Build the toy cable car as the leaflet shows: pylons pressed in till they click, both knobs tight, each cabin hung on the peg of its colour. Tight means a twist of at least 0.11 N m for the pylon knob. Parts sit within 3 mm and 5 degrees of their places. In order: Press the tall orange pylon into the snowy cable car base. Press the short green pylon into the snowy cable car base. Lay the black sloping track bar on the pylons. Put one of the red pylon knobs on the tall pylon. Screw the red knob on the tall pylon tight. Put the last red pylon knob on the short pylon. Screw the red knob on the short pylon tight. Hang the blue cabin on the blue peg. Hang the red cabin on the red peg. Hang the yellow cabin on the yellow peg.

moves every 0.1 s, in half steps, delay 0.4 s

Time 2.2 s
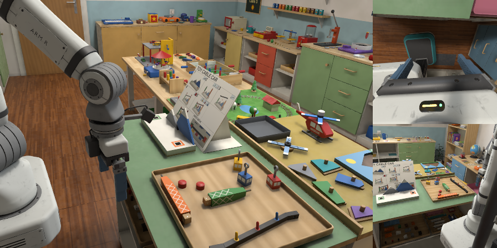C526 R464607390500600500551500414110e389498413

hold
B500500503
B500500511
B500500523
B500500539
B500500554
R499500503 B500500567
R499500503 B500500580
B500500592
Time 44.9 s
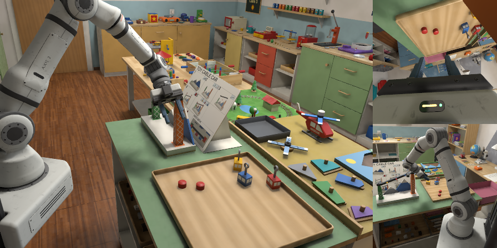C526 R500621492526574438595491529049e428520482

R556584433559504513500
R548580443554502505500
R536570461545502496500
R521556478529502493500
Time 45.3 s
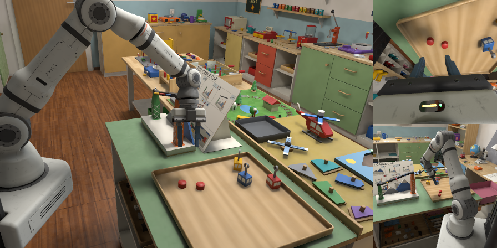C526 R511638476499594466597509521049e444525468

R508540490513500494500
R502524499
R498510501
hold
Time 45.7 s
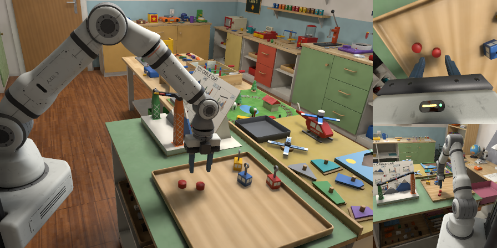C526 R519653466499600498598501521049e453530455

hold
R500502500
R500516500501500502500
R500528500
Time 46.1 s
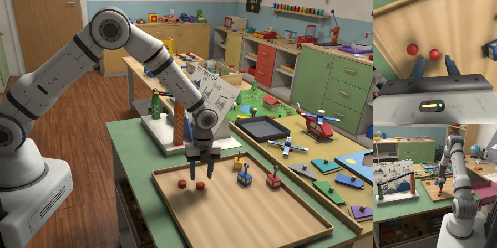C526 R520656466501600500598500521049e454532455

R500536500
R500536500
R500528500
R500518500
hold
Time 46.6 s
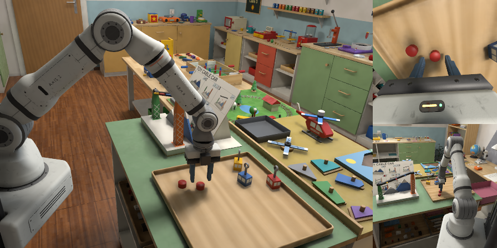C526 R520660466500600500598500521049e457535455

hold
hold
R500500500500500500460
R500500500500500500460
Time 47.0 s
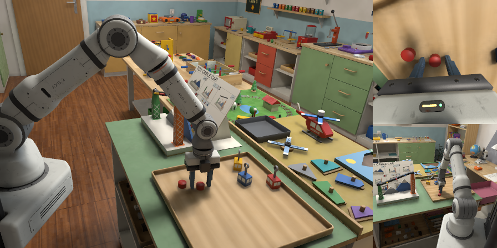C526 R520666466500600500598500521049e459537455

R500500500500500500460
R500498500500500500460
R500500500500500500463
R500500500
hold
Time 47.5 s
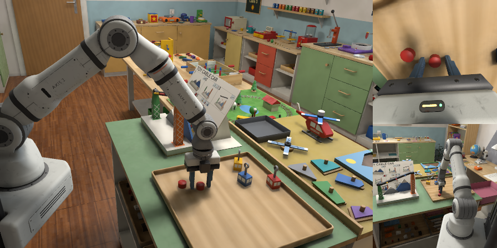C526 R520666466500600500598500521042e459537455

hold
R500488500
R500466500
R495436511500486500500
R489410530501464502500
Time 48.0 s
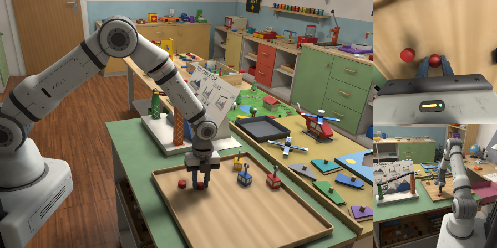C526 R520666466500600500598500521029e459537455

R481396554500442500500
R476394572500430500500
R471398582500426500500
R470400588501426502500
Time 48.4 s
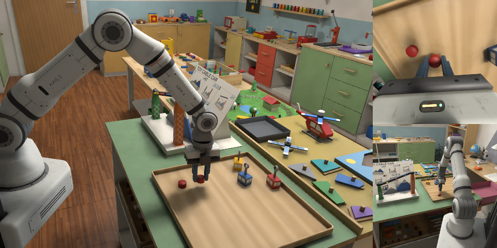C526 R519654469500600500594500533029e453530456

R469404589501428502500
R470404591501432502500
R469406593500434500500
R468408595502436499500
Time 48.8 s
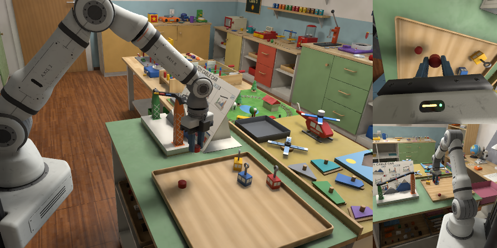C526 R513632485500600500565500576029e440520461

R467412597503438501500
R467412597501440502500
R469424596501450502500
R470444591500468500500
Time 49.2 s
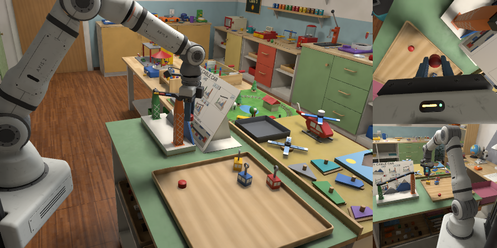C526 R507612505500600500521500598029e431515467

R477474569500486500500
R488508539
R496524515
R498520504
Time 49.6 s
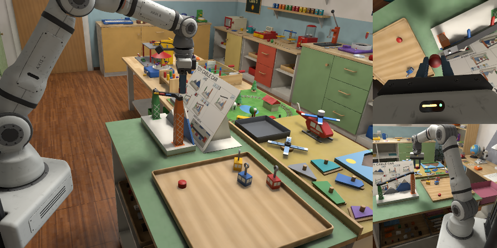C526 R500596526500600500485500599029e426515474

R498510501
hold
hold
hold
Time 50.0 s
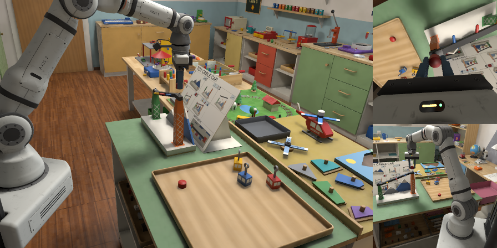C526 R499598531499600500483500599029e427517476

R501508497
R503516498
R503516498
R500512500
R500510500
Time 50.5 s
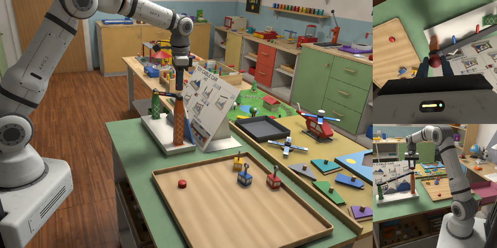C526 R499599531500600500483500599029e427517477

R500510500
R500510500
R499510498
hold
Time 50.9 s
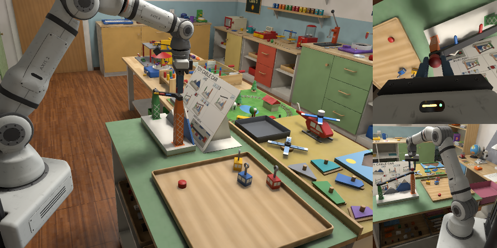C526 R499602531500600500484500599029e428517477

hold
R502502499500544500500
R500502500500588500500
R502502499500606500500
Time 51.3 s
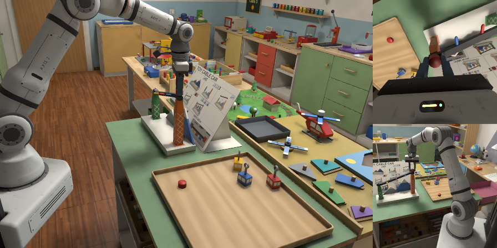C526 R499604531500600500483500599029e428518477

R502502499500608500500
R501502497498610501500
R501502497498610501500
R501502497498610501500
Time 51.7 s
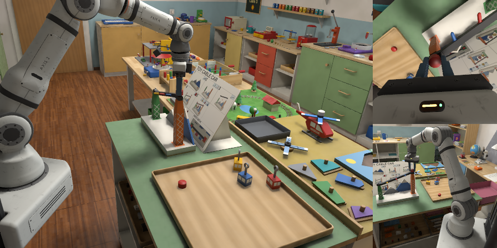C526 R499604531500600500523500597029e428518477

R501502497498610501500
R499502496498608501500
R499502496498608501500
R498502497498610501500
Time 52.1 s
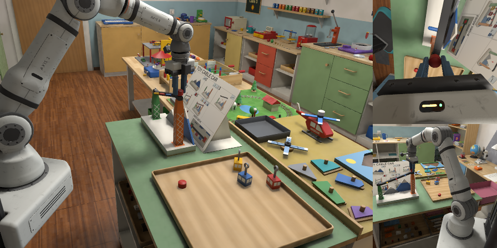C526 R499604531500600500586500552029e428518477

R498502497498610501500
R498502497498610501500
R498502497499610503500
R498502497499610503500
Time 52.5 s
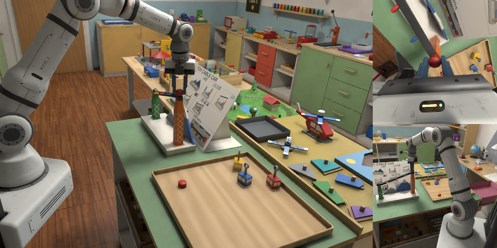C526 R499604531500600500597500476029e428518477

R496502498499610503500
R496502498499608503500
R496502498499608503500
R496502498498610501500
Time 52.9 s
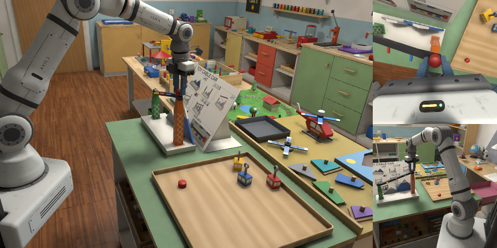C526 R499604531500600500550500413029e428518477

R497502499498610501500
R497502499501610502500
R497502499501610502500
R497502499498608501500
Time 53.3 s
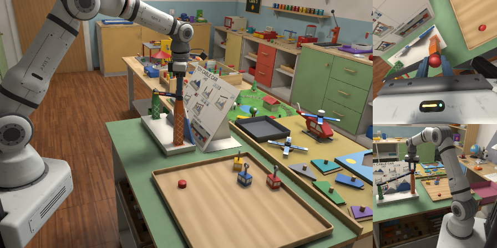C526 R499604531500600500474500403029e428518477

R497502499498608501500
R497502499500610500500
R498502501500610500500
R498502501500608500500
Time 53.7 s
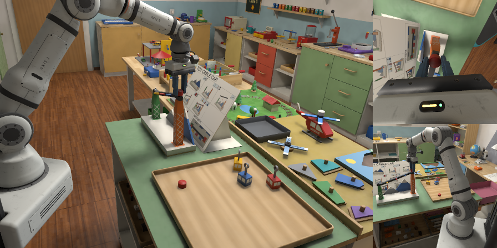C526 R499604531500600500413500451029e428518477

R498502501501600502500
R500502500501564502500
hold
R500502500500504500500
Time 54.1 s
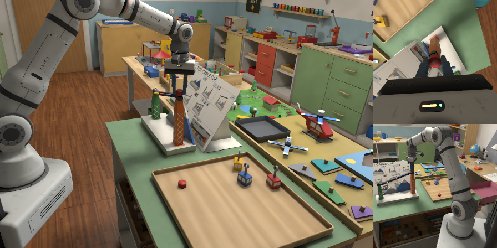C526 R499604531500600500404500529029e428518477

hold
hold
R500502500500500500510
R500502500500500500508
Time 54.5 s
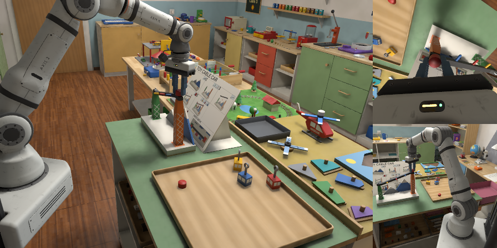C526 R499604531500600500422500562029e428518477

hold
hold
R500500500500490500500
R500498500500450500500
R500498500500406500500
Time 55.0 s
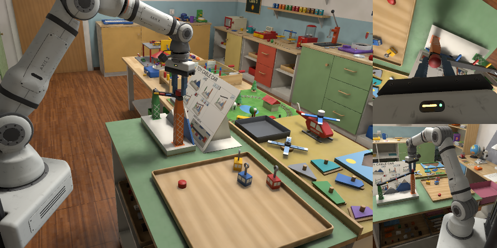C526 R499604531500600500422500563037e428518477

R500500500500384500500
R500500500501380502500
R500500500501380502500
R500500500500380500500
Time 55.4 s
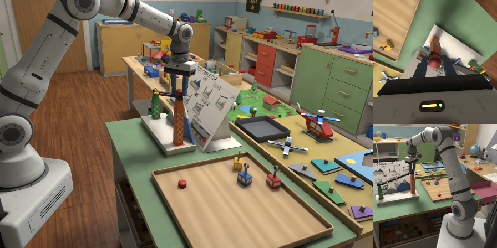C526 R499604531500600500405500532037e428518477

R500500500500380500500
R500498500500378500500
R500500500500378500500
R500500500500380500500
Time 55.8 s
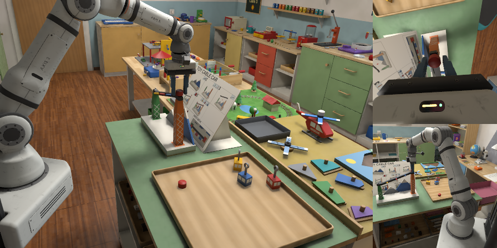C526 R499604531500600500415500447037e428518477

R500500500500380500500
R500498500501380502500
R499498498501380502500
R500500500500380500500
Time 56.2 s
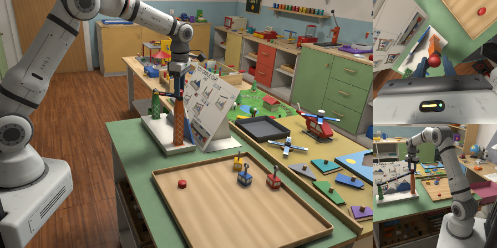C526 R499604531500600499487499401037e428518477

R500500500502378499500
R500500500500378500500
R499500498500380500500
R500500500500380500500
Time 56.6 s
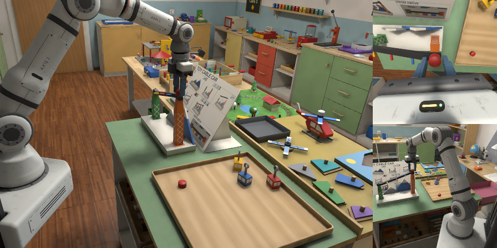C526 R499604531500600500568500427037e428518477

R500498500500380500500
R500498500500378500500
R500500500502378499500
R500500500503380501500
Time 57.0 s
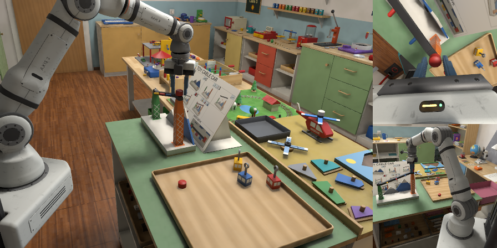C526 R499604531500600500600500507037e428518477

R500500500500380500500
R500500500500380500500
R500500500500380500500
R502498499500388500500
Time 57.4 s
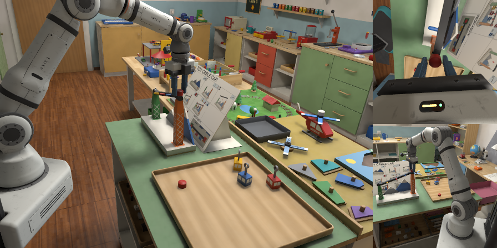C526 R499604531500600500557500582037e428518477

R500498500500428500500
R498500501500472500500
hold
hold
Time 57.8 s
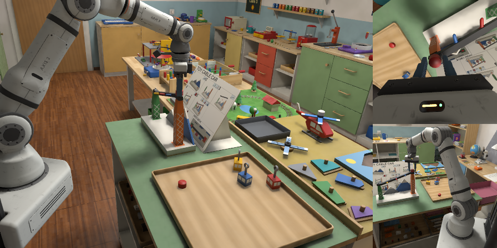C526 R499604531500600499475501597037e428518477

R499500498500502500463
hold
hold
hold
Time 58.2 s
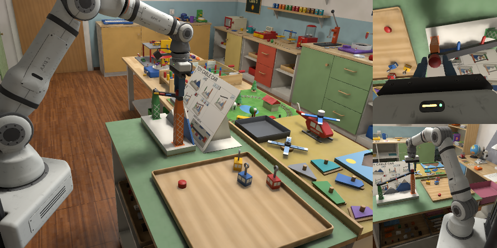C526 R499604531500600499463501593037e428518477

R502498499500506500500
R502498499500544500500
R502498499500588500500
R502498499500608500500
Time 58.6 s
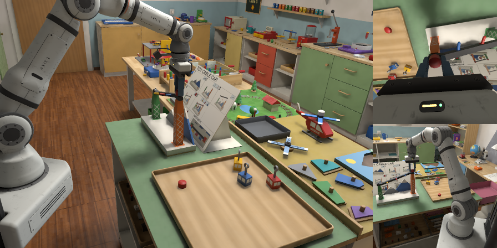C526 R499604531500600499464501593029e428518477

R502498499500612500500
R502498499500614500500
R501498497499614498500
R501498497499612498500
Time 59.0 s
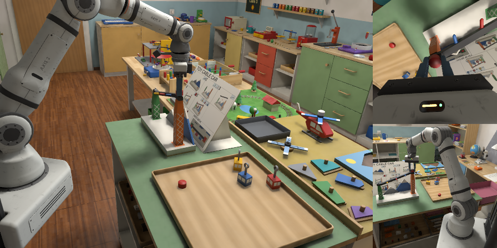C526 R499604531499600500515500599029e428518477

R501498497500612500500
R501498497500614500500
R499498496498614501500
R499498496498612501500
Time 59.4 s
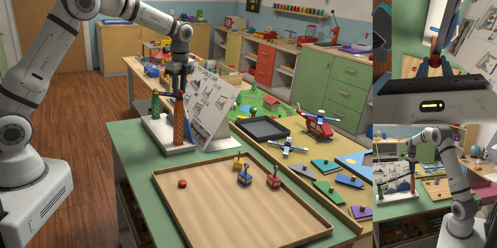C526 R499604531500600500583500557029e428518477

R499498496498612501500
R498498497498614501500
R497498495498614501500
R497498495498612501500
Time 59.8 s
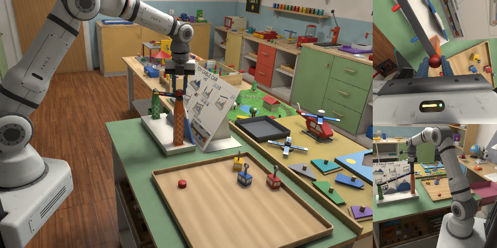C526 R499604531500600500598500478029e428518477

R498498497498612501500
R496498498498614501500
R496498498498614501500
R496498498498612501500
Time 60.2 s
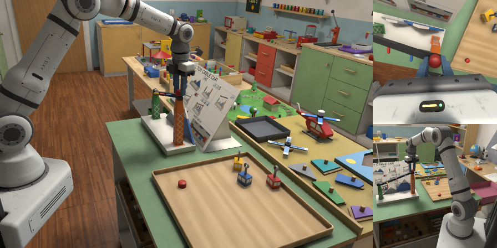C526 R499604531500600500550500413029e428518477

R494498499498612501500
R494498499498614501500
R496498501498614501500
R496498501498612501500
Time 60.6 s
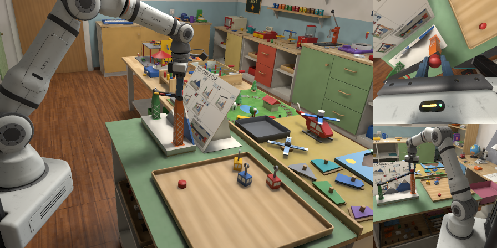C526 R499604531500600500471500404029e428518477

R496498501499612503500
R497498502501614502500
R498498501500614500500
R498498501500612500500
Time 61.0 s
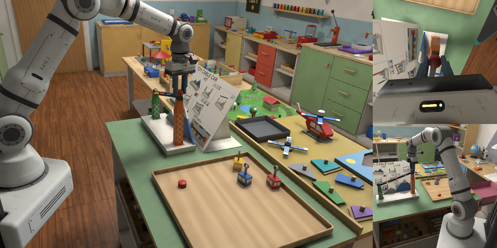C526 R499604531500600500410500457029e428518477

R498498501500604500500
R498498501501566502500
R500498500501526502500
hold
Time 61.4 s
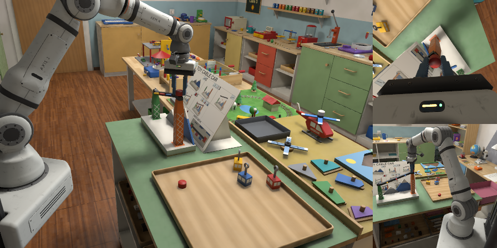C526 R499605531500600500407500537029e428518477

hold
hold
hold
hold
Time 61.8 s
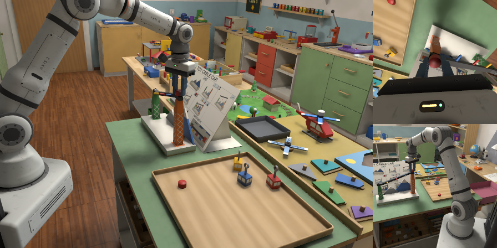C526 R499605531500600500422500563029e428518477

hold
R501496502
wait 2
R500496500500500500510
R500496500500500500508
hold
R500500500
R500502500501472502500
R500502500500426500500
R500500500500392500500
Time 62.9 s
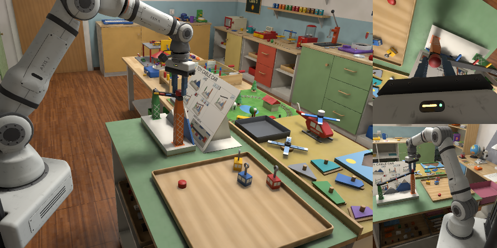C526 R499604531500600500422500563037e428518477

R500498500500380500500
R500500500500380500500
R499500498500380500500
R499500498501380502500
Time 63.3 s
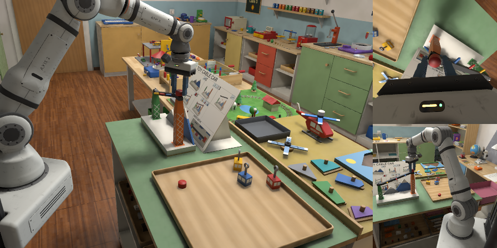C526 R499604531500600500405500533037e428518477

R500500500501378502500
R500500500500378500500
R500500500500380500500
R500498500500380500500
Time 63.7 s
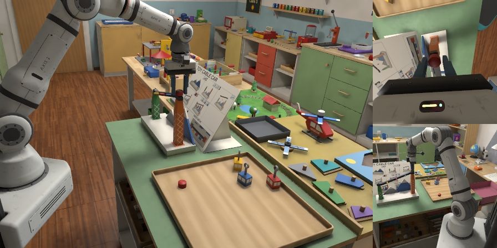C526 R499604531500600500415500448037e428518477

R500500500500380500500
R500500500500380500500
R500500500501378502500
R500498500501378502500
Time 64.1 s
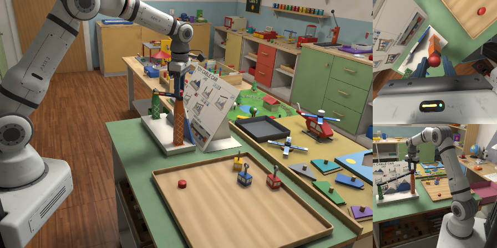C526 R499604531500600500487499401037e428518477

R500500500500380500500
R500500500502380499500
R500500500502380499500
R499498498500380500500
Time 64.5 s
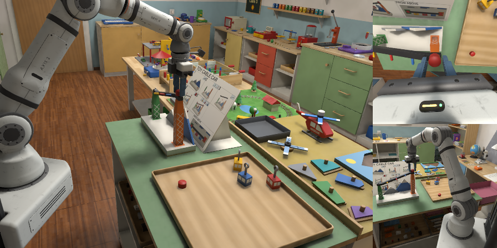C526 R499604531499600500569500427037e428518477

R499498498500378500500
R500500500500378500500
R500500500500380500500
R500500500500380500500
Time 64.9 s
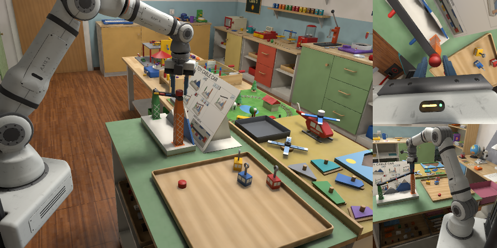C526 R499604531500600500600500507037e428518477

R500500500502380499500
R500500500502380499500
R500498500500380500500
R500498500500406500500
